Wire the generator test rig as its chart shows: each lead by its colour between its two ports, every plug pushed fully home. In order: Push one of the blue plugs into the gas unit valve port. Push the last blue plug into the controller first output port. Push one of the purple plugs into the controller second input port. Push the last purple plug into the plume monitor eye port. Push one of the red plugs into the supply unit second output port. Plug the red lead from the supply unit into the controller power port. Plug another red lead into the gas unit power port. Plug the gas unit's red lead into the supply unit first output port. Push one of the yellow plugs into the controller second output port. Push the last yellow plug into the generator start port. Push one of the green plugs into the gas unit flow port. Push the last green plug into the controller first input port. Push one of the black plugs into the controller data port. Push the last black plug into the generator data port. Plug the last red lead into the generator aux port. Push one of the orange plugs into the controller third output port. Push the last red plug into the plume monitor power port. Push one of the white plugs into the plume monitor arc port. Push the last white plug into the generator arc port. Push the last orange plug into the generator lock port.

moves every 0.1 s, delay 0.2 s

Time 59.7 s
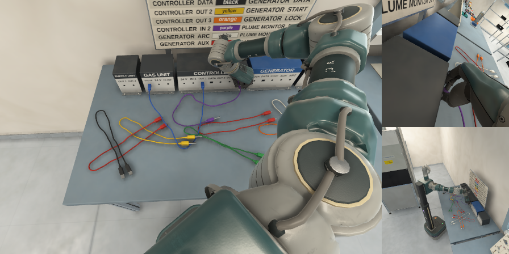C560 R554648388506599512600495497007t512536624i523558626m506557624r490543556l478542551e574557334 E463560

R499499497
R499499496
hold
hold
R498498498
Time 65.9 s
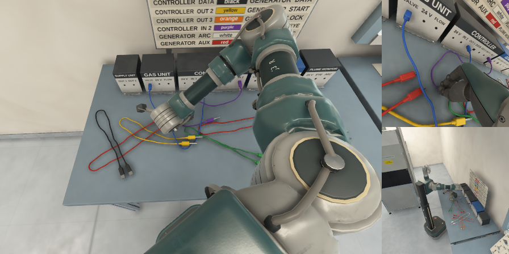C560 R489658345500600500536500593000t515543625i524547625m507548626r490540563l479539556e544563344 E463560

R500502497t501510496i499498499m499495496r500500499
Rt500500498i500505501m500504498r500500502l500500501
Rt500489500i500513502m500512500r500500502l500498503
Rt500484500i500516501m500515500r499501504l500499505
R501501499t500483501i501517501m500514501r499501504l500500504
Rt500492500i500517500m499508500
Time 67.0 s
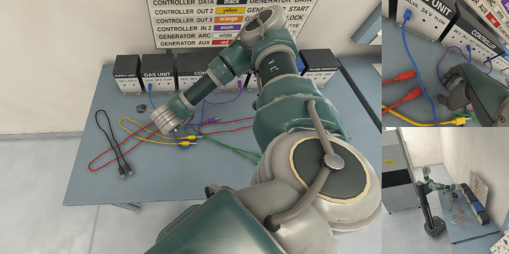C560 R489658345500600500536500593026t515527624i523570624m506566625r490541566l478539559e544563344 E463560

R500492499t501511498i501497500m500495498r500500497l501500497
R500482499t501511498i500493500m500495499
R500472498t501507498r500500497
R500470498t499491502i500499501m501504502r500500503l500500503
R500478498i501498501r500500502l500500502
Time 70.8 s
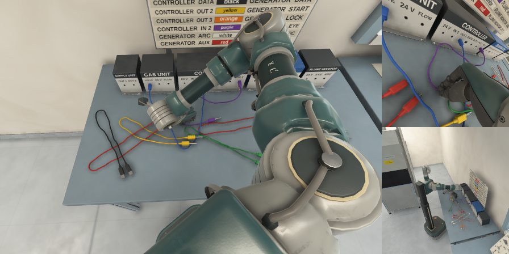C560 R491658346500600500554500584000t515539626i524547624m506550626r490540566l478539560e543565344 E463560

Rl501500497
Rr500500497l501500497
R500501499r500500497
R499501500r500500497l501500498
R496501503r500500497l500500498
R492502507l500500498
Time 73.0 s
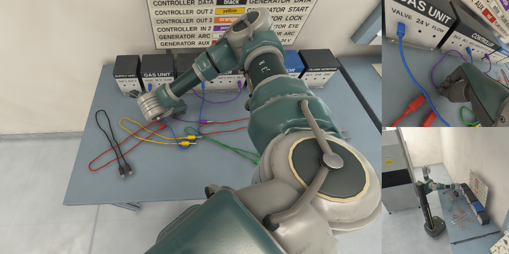C560 R482658355500600500554500584000t513542625i523545624m506549626r490543556l478542551e536565345 E463560

R479504518
R481504516
R483505514
R485505512
R489505508
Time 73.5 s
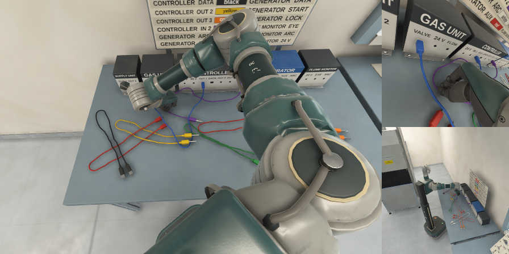C560 R472658364500600500554500584000t513542625i523545624m506549626r490543556l478542551e528565345 E463560

R493505504
R497505501
hold
hold
hold
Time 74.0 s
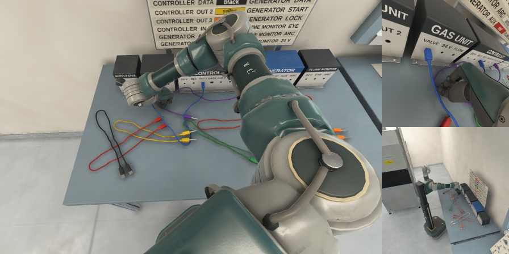C560 R468659368500600500554500584000t513542625i523545624m506549626r490543556l478542551e524566345 E463560

R500500499
hold
hold
hold
hold
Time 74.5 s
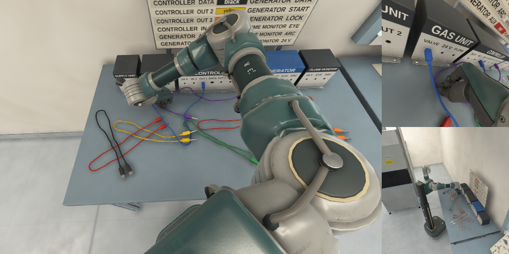C560 R469658367500600500554500584000t513542625i524545624m506549626r490543556l478542551e525566344 E463560

R500499498
hold
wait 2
Rt503511496i499498499m500495497
Rt502503498i501504501m500502498r500499502l500499501
Rt502491500i501514502m500512500r500498507l501499504
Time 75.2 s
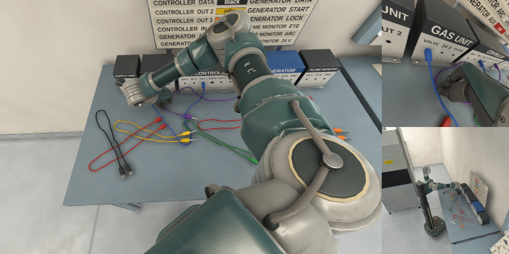C560 R469658367500600500554500584000t513543625i524545624m506549626r490543556l478542551e525565344 E463560

Rt502485500i500518501m500516500r500498506l501498508
Rt501485500i501520501
Rt500491500i499519500r500500502
Ri499515500r500500502
Ri499512500l500499501
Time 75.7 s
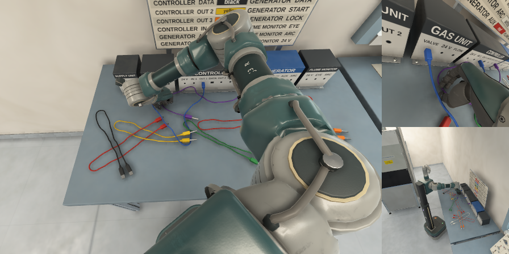C560 R469658367500600500554500584015t515531624i524558624m506564625r490541562l478540558e525565344 E463560

R500499499r500500502
R500495499r500500502
R500486499500501500500i501501501l501500500
R500472499500502500500i501495501
R503465498500506500500i501492501
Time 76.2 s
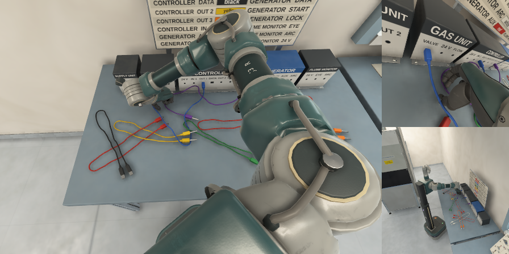C560 R469657367500600500554500584027t515528624i523574624m506566625r490541565l478539560e526565344 E463560

R509471496500515500500
R516483495500526500500
R522493494500538500500
R527498493500546500500
R530500492500550500500
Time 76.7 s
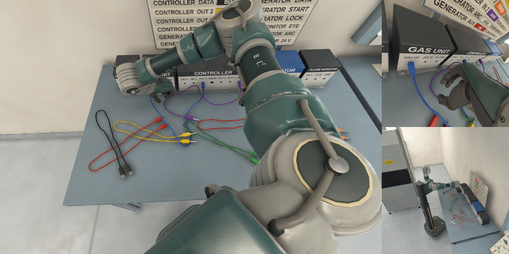C560 R473644366500600500572500570024t515527624i524566625m506566625r490541566l479539560e529559345 E463560

R531500492499551500500e512508499
R531500492499551500500e513499500
R529500492500550500500e516499500
R526500493500545500500e523502498
R522500494499537500500
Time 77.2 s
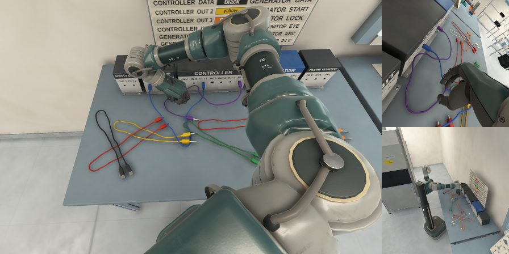C560 R488644363500600500599500486024t515527624i524566625m506566625r490541566l479539560e534563345 E463560

R515500495499525500500
R508500497500514500500
R503499498
R501499499500501500500
hold
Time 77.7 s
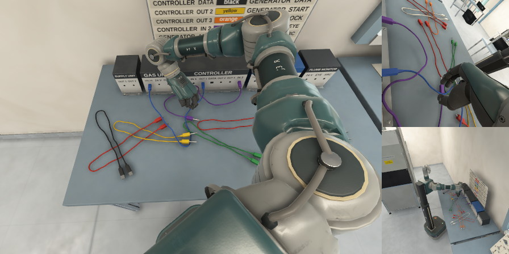C560 R498644360500600500575500434024t515527624i524566625m506566625r490541566l479539560e543564344 E463560

hold
R501503498
R503507499
R504514500
R504519500
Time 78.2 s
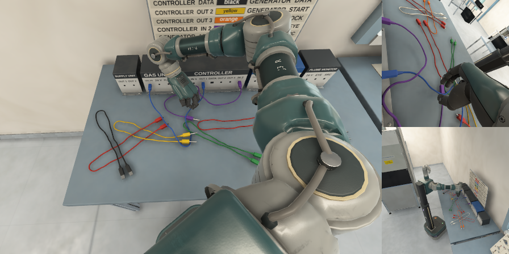C560 R498644360500600500574500433024t515527624i524566625m506566625r490541566l479539560e544564344 E463560

R502522499
R501521498
R500516498
R500510499
hold
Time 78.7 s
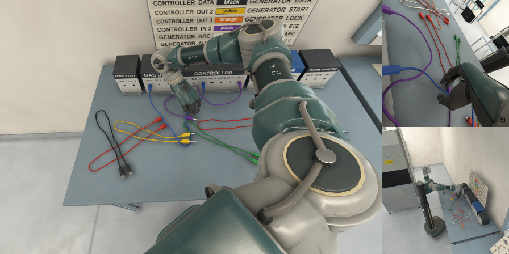C560 R500654361500600500574500433024t515527624i524566625m506566625r490541566l479539560e542569343 E463560

hold
R500499498
hold
Rt500502500i500497500m500497500
Rt500504500i500495500m500495500
Ri500495500m500495500
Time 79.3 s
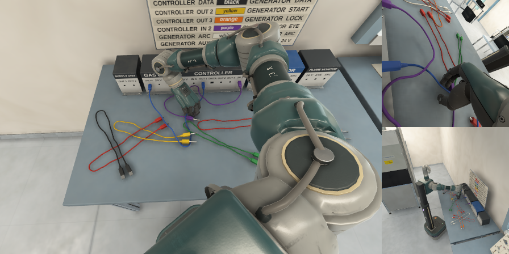C560 R500657361500600500574500433023t515528624i524566625m506566625r490541566l479539560e541570343 E463560

Rt500504500i500495500m500495500
Rt500504500i500495500m500495500
Rt500504500i500494500m500495500
Rt500504500i500494500m500495500
Rt500504500i500494500m500495500
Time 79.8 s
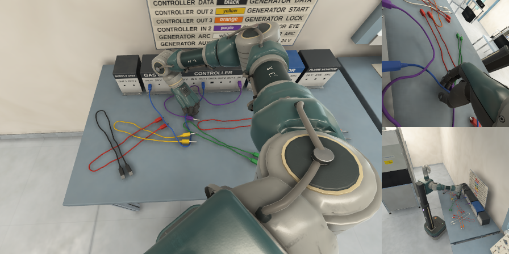C560 R500657361500600500574500433010t515533624i524558626m506558626r490541566l479539560e541570343 E463560

Rt500504500i500495500m500495500
Rt500504500i500494499m500494500
R500499499t500504500i500494498m500494499
R500495499t500505500m500495499
R500489499t500506500
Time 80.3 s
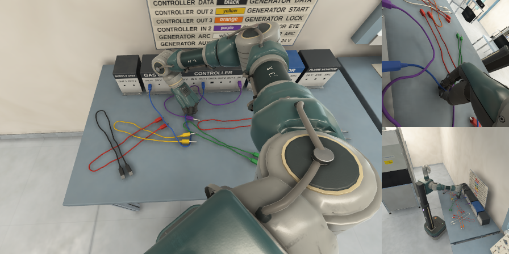C560 R500657361500600500574500433000t515538625i524550626m506551626r490541566l479539560e541570343 E463560

R500483498t500507499
R501480498t500506498i498499500m499496498
R504486498500497500500t501510496i498497499m499493497r500500498l500500498
R509493497501494500500r500500497
R516497495500491500500l501500497
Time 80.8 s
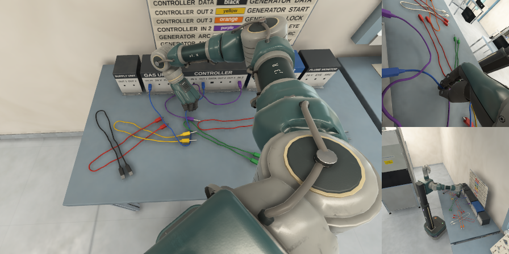C560 R501650360500600500575500433000t515540625i524550625m506550627r490541566l479539560e544567343 E463560

R521499493500488500500r500500497
R524500492500485500500r500500497l501501497
R525500492500485500500
R521501494500487500500r500500497l500500498
R515503495500490499500r500501497l500500498
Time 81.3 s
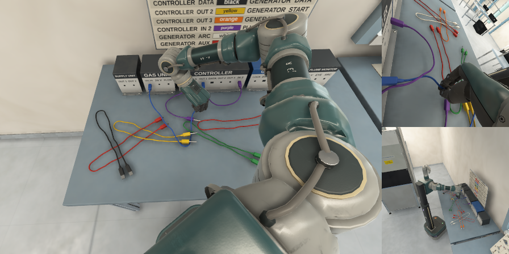C560 R511649358499600500587500451000t514541624i524549625m506548626r490541561l479540556e552565342 E463560

R508504497500495499500
R503504498500498500500l500501499
Rr500501499l500501499
hold
Rl500501499
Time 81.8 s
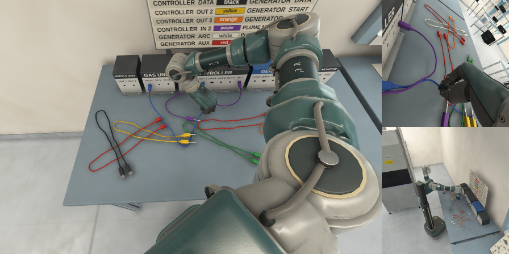C560 R516651357500600500593500462000t514542624i524548625m506548626r490541558l479540553e558564341 E463560

hold
R500500499501500500500m500496498
Rt501503499i500502501m500501499r500500502l501500501
Rt501493500i501510501m500510499l500500503
Rt500487500i500515500m500517500r500499505l500499504
Rt500486500i500515500m500514499l501498506
Rt500491500i499510499m500509500l501498504
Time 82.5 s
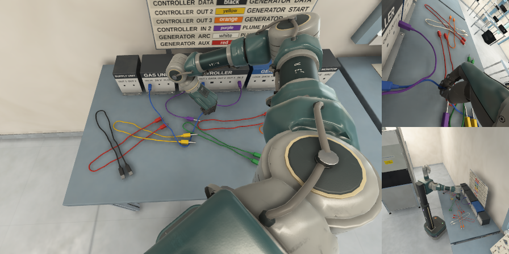C560 R516651357500600501593501462000t515541624i524552626m507551625r490542559l478541553e558564340 E463560

Rr500500502l501499503
Ri500501500r500500502
R500498498l500500501
R500495498r500500502
R500490499
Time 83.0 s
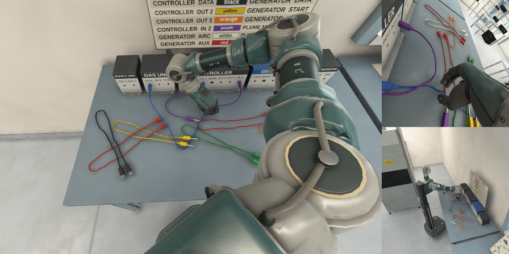C560 R516651357500600501593501462023t515528624i524566625m507566625r490541564l479539559e558564340 E463560

R499484499500502500500r500499501
R496481498500506500500r500499501e501490501
R491485497501514499500e494493503
R486491496501522498500e490502503
R481497495501532497500e485506504
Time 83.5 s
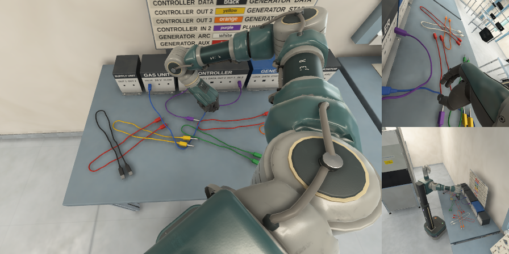C560 R515644356500600501590501456023t515527624i524566626m507566625r490540566l479539560e559561340 E463560

R477500494502541496500
R474500494501545496500
R473500493500546496500
R475503494500544497500
R477506494500541497500
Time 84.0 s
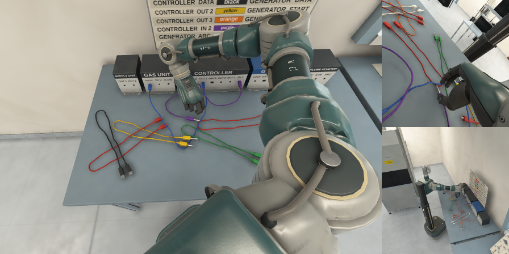C560 R504643354508600500541497409023t515527624i524566626m507566625r490540566l479539560e553563342 E463560

R481510495499534498500
R486512497499524499500
R493511498500514499500
R497507498500506500500
R499503498
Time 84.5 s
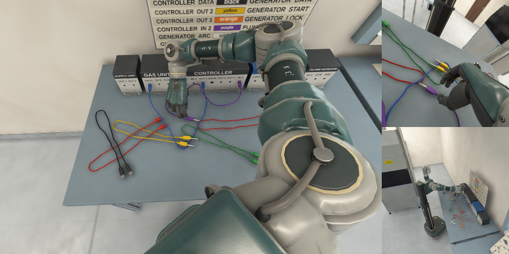C560 R494648352512599492481495402023t515527624i524566626m507566625r490540566l479539560e551568342 E463560

hold
hold
R503500498
R505501497
R507504497501501501500
R508509497
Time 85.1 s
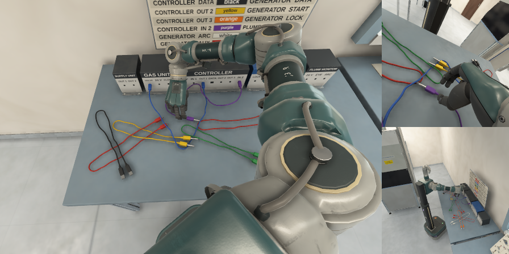C560 R494650352511599492478495403023t515527624i524566626m507566625r490540566l479539560e552569341 E463560

R505514497
R502516498
R500513498
R500509498
R500505499
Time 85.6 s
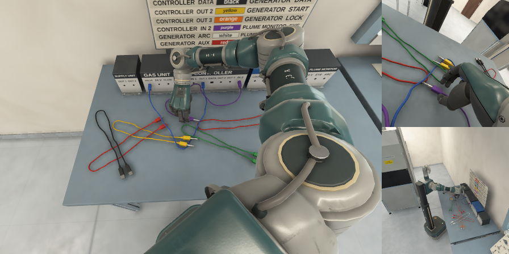C560 R497655351510599493477495403023t515527624i524566626m507566625r490540566l479539560e553571341 E463560

R500502499
hold
hold
Rt500504500i500494500m500495500
hold
Ri500494500m500495500
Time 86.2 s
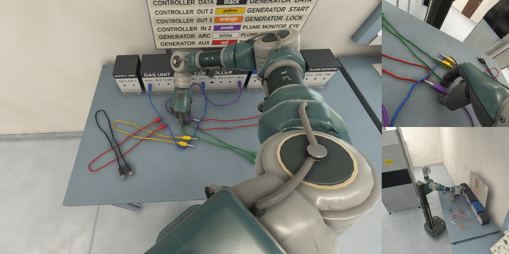C560 R497658351510599493477495403023t515528624i524566626m507566625r490540566l479539560e552572340 E463560

Rt500504500i500494500m500495500
Ri500494500m500495500
Rt500504500i500493499m500495500
Rt500499500i499499499m500495500
Rm500495500
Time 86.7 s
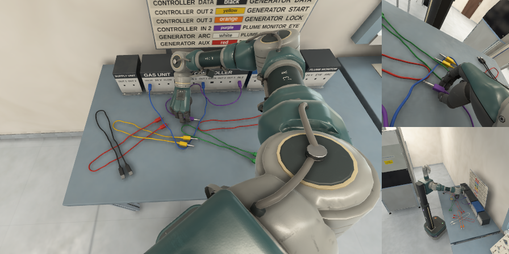C560 R497658351510599493477495403011t515532624i525558626m507557625r490540566l479539560e552572341 E463560

Rt500505499i499496499m500499500
Rt501513496i499492498m499498498r500500498l500500498
Rt501520494i498490497m499496497r500500497
Rt502519494i498490497m499494497l501500497
R499500499i498490496r500500497
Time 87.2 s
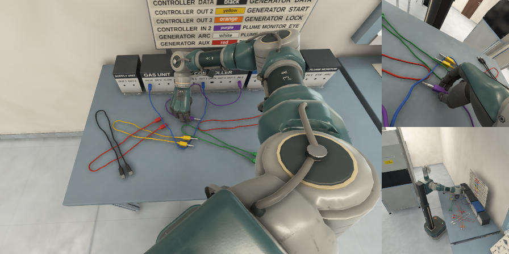C560 R497658351510599493477495403008t515532624i524556626m506555625r490540565l479539559e552572341 E463560

R497500499i498489496m500493496r500500497l501501497
R495499500t502518494r500500497
R492498501r500500497l500500498
R491498500m499493497r500500497l500500498
R493498499
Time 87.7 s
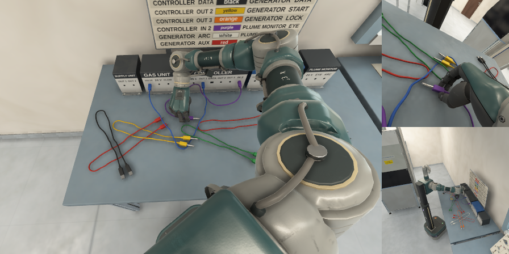C560 R496658351511599493477495403007t515533624i525555626m507555625r490540561l479540555e551573341 E463560

R496493500
R499486500r499501498l500501498
R502472499e508484502
R505454498500498500500
R514445500500495500500r500502499l500501499
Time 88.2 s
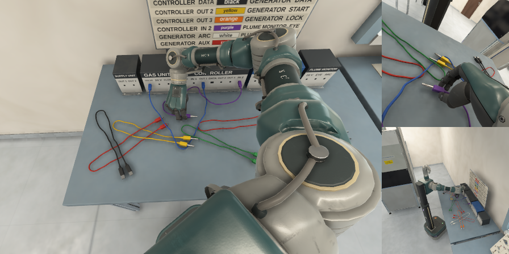C560 R493654352510599493477495403007t514533624i525555626m506555625r490540557l479540552e550572341 E463560

R528447501500490500500
R542459503499485499500
R553476505499481499500
R560489506499479499500
R563496505500478499500
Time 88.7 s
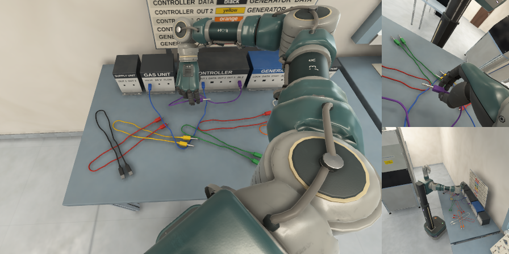C560 R507629354511599495495495400007t514533624i525555626m506555625r490542556l478542551e562559340 E463560

R564499505500477499500
R564501505500477499500
R564501506500477499500
R564500506500477499500
R564500505500477498500
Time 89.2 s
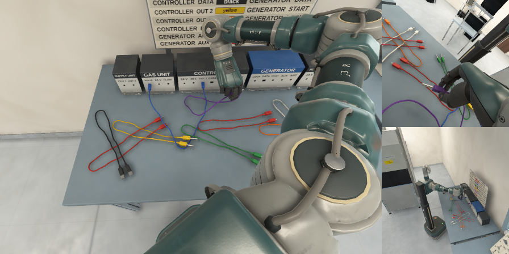C560 R541627357512599500535496407007t514533624i525555626m506555625r490542556l478542551e579556331 E463560

R564500505500477498500
R564500505500477499500
R564500506500477499500
R564500506500477499500
R565500506500477499500e524495468
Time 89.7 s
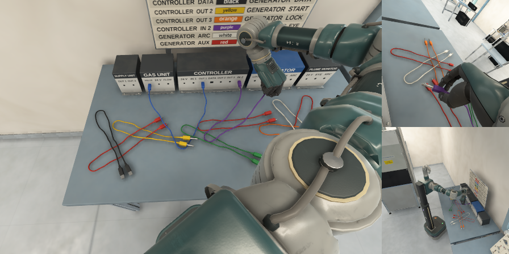C560 R575627361511599505570496429007t514533624i525555626m506555625r490542556l478542551e595554317 E463560

R565500506500477499500e522496466
R565499505501477499500e520495466
R565499505501477499500e516494469
R565500506501477498500e513493471
R563507506500477498500e509495478
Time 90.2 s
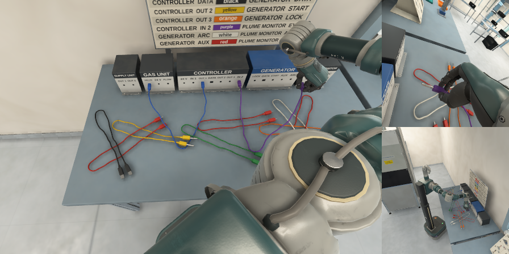C560 R609627366508599509593496464007t514533624i525555626m506555625r490542556l478542551e607551299 E463560

R559516506500479499500e505496486
R549526505501482499500e501500498
R536534503501487499500e497503509
R521533502501492499500e495506514
R509523501
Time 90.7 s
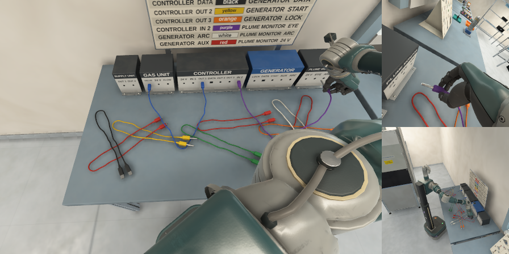C560 R639636369505599512600495499007t514533624i525555626m506555625r490542556l478542551e611549289 E463560

R502513500500499499500
hold
hold
hold
hold
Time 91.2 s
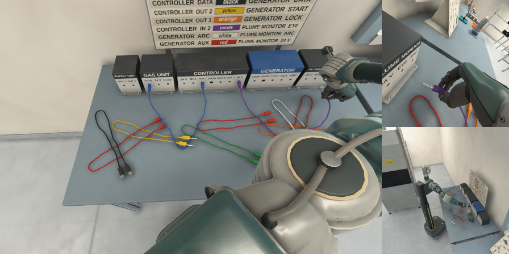C560 R643646370505599512600495504007t514533624i525555626m506555625r490542556l478542551e609551294 E463560

hold
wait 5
R498500503500502500500
R498501509501505500500
R498503518501509500500
R497503524500511500500
